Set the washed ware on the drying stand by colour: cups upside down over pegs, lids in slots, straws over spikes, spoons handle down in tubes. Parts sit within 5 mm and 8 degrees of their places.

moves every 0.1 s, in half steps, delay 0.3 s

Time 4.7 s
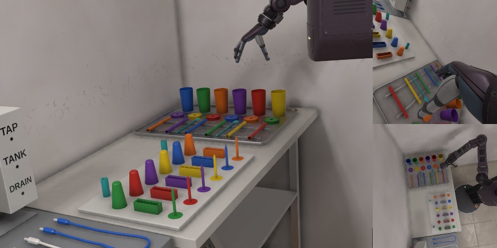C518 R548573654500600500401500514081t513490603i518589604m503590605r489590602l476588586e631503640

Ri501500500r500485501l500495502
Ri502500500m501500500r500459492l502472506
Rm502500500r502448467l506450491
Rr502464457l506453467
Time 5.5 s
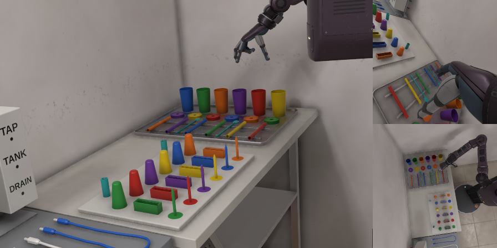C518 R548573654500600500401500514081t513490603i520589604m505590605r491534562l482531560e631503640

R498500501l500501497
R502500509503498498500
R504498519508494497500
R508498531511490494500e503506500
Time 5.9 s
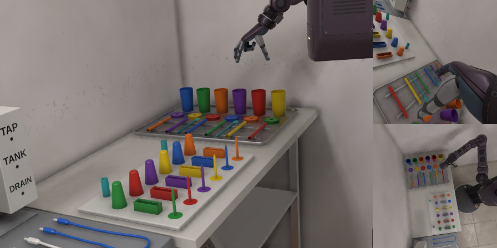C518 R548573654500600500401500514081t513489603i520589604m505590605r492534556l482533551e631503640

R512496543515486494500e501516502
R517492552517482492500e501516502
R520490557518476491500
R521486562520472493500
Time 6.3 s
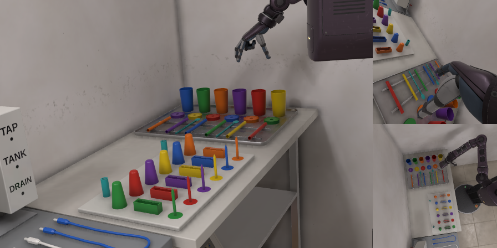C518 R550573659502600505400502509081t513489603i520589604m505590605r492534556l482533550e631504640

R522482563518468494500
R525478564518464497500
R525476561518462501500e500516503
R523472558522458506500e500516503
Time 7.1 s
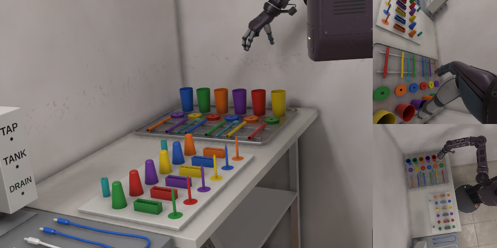C518 R559565686494595532407506464081t513489603i520589604m505590605r492534556l482533550e633511641

R509462536527464523500e496516505
R508462531525468524500e498514501
R506466525524474522500e497508502
R504470519521478519500e497512502
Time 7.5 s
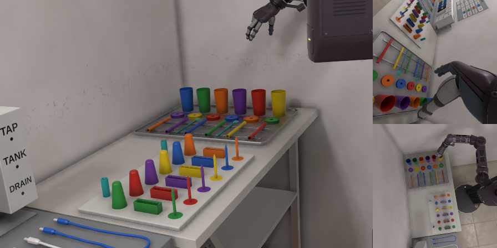C518 R562558694473588540418501443081t513489603i520589604m505590605r492534556l482533550e632513641

R502476513518484514500e497510502
R502484509513490510500e498508501
Re497498502
hold
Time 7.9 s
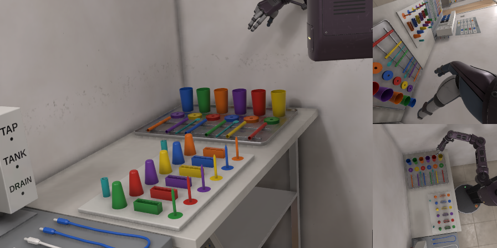C518 R562551699454576546429500429081t513489603i520589604m505590605r492534556l482533550e632515641

R498498497500500500500
hold
hold
hold
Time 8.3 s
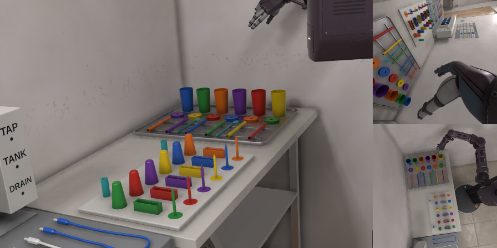C518 R563550701450572548431500427081t513489603i520589604m505590605r492534556l482533550e632515641

hold
hold
R495500496
hold
hold
R498498497
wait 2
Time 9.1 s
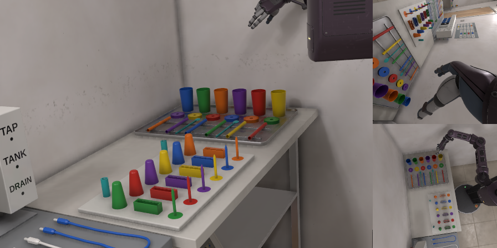C518 R562550700449572548431500427081t513489603i520589604m505590605r492534556l482533550e632515641

R498504497
R498514497e498520501
R498526497e497532502
R498538497e497542502
R497546500e497548502
R497554500e497550502
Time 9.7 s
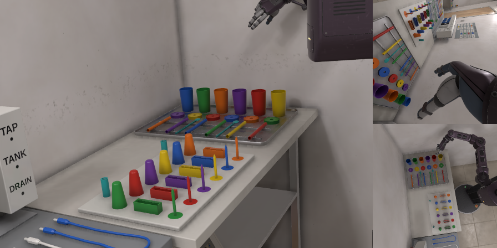C518 R562551700449572548431500427081t513489603i520589604m505590605r492534556l482533550e633516641

R498552497e497546502
R498550497e497548502
R498544497e497550502
R498548497e497550502
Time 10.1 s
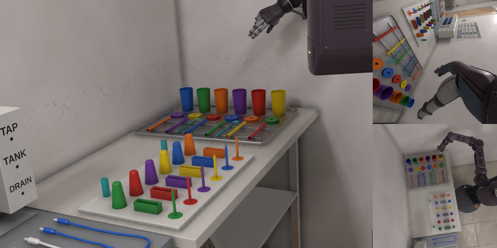C518 R562560700449572548431500427081t513489603i520589604m505590605r492534556l482533550e632525641

R498548497e497550502
R499548498e497550502
R499546498e497550502
R498550497e497552502
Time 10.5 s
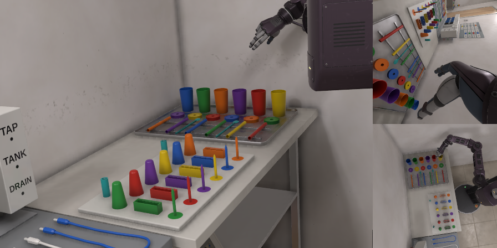C518 R562571700449572548431500427081t513489603i520589604m505590605r492534556l482533550e633537641

R498550497e497552502
R498550497e497552502
R499546498e497550502
R497548500e497552502
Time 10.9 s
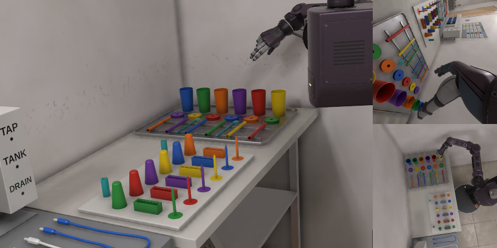C518 R562581700449572548431500427081t513489603i520589604m505590605r492534556l482533550e633547641

R497542500e495546504
R498542497e497544502
R498544497e498546501
R498544497e498546501
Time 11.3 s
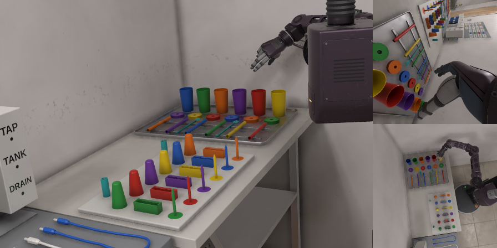C518 R563590700449572548431500427081t513489603i520589604m505590605r492534556l482533550e633555641

R499538498e497540502
R499526498e497536502
R498516497e498528501
Re498512501
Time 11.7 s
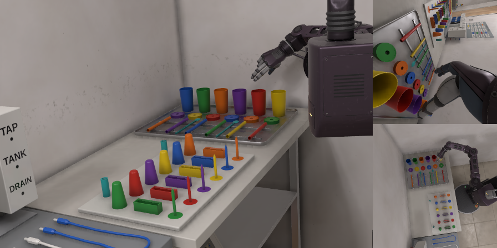C518 R562600700449572548431500427081t513489603i520589604m505590605r492534556l482533550e633565641

hold
R499500498
hold
hold
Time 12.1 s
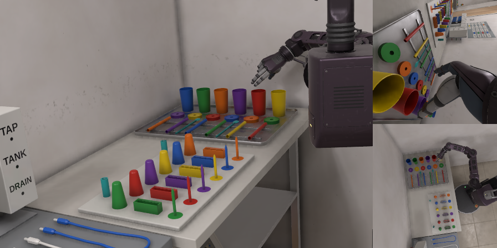C518 R562603700449572548431500427081t513489603i520589604m505590605r492534556l482533550e633569641

R494508512t500504501i500495501m500495500
R489518528t500505501i500494501
R485532544m500495500
R485538546t500505501m500499500
R489536538t500513502i500495501m500495500r500500498l501500498
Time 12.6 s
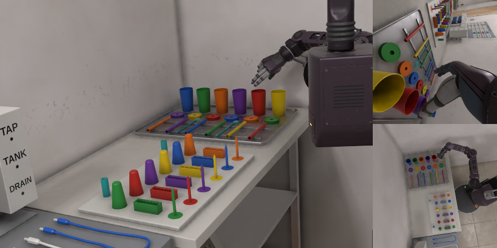C518 R562603701449572548431500427081t513490604i520587605m505588605r492534556l482533550e632569642

R492526526t500501500i500499500m500498500r500501500l501500500
R496514511i500501500m500499500r500500501
Rr500500501l500500501
hold
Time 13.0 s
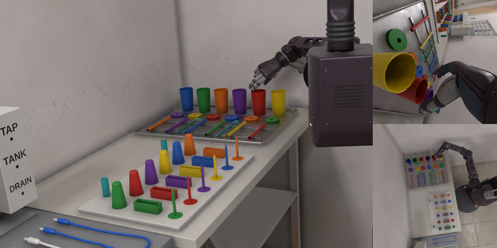C518 R560610710449572547432500427068t513501606i520581606m505582605r492534555l482533549e621572648

hold
R499500498
R499502498t500505500i500496500m500495500
R499512498
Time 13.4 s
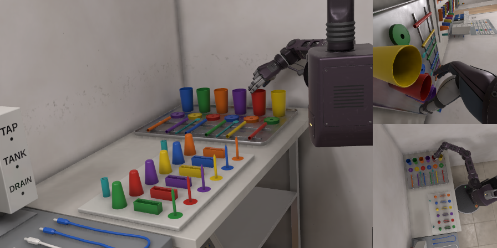C518 R559612711449572548431500427074t513496604i520583606m505582605r492534556l482533550e621573648

R499524498t500505500i500496500m500495500
R499530498t500505500i500496500m500495500e492522503
R498530497t500505500i500496500m500495500
R499524496t500505500i500496500m500495500
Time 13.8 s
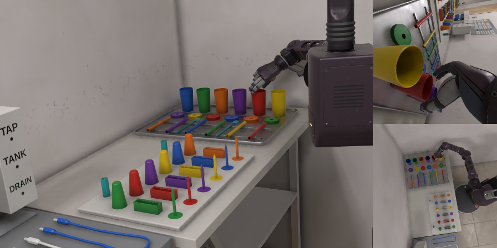C518 R560614712450572548431500427064t513501605i520579606m505577605r492534556l482533550e620574648

R500518497t500504500i500496500m500495500
R499512498t500504500i500496500m500495500e494512502
Rt500501500i500496500m501500500e494516502
Rt500499500i500496500m500501500
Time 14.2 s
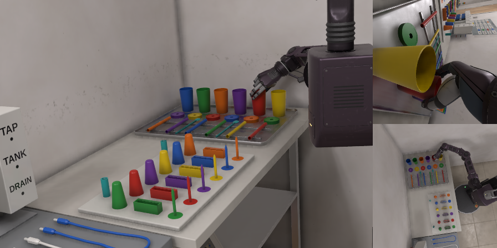C518 R560619711449572548431500427055t513506605i520574606m505572605r492534556l482533550e620576648

Ri500496500
Rt500503500i501500500m500498500
Rt501509500i500499500m500496500r500500498l500500499
Rt501515499i500496500m500493499l500500498
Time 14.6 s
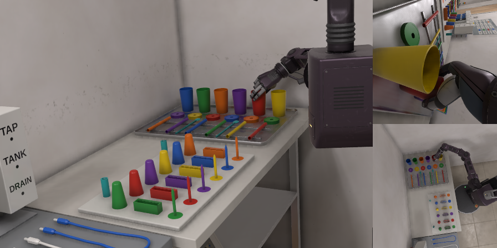C518 R560620712449572548431500427053t512505604i520570606m505572605r492534556l482533550e620579648

Rt501514499i499494500r500500497l501500498
Rt501514498i499492499m500492498l501500498
R498488497r500500498l501500498
R498464497497500500500r500500498l500500498
R490444490492504499500r500500498l500500498
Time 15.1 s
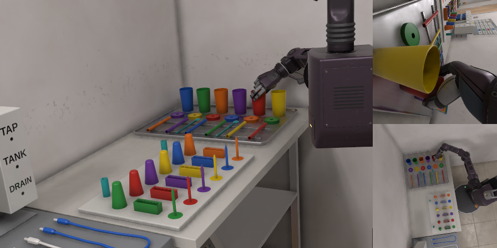C518 R560620712450572548431500427049t513509605i520570606m505571605r492534553l482533548e620579648

R471434481486510498500
R450446470478516497500t500515499i500494500m500493499r500500498l500500498
R430468460471520494500
R417488452466522495500
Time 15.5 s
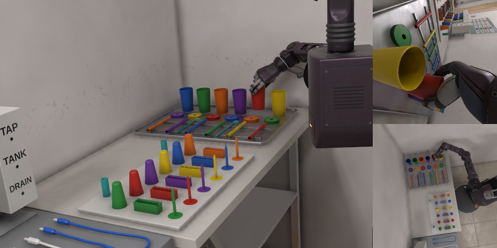C518 R558613711451574546430498429049t513508604i520569605m505570605r492533551l482533546e620576648

R412500448465522496500r500501498l500501499
R412506448465522496500
R412508446466522495500
R411508447466522495500
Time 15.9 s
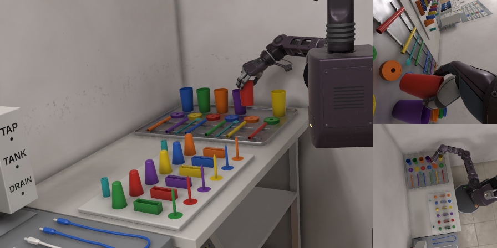C518 R545608703459584536421487440049t513508604i520569605m506570605r492533549l482533544e619572649

R412506448466522495500
R412508448464524495500t501514499r499501499l500501499
R415508449464524495500
R413508447465522496500
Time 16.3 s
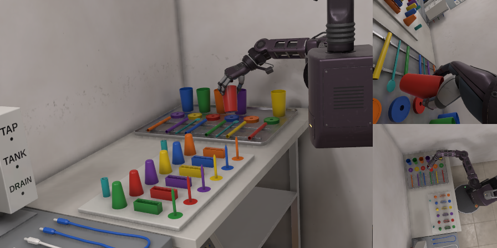C518 R526610691468593519411477460049t512508604i520569605m506570605r492534548l482534544e610570652

R413508447466522495500
R413508447466522495500
R413508447466524495500
R415508449466524495500
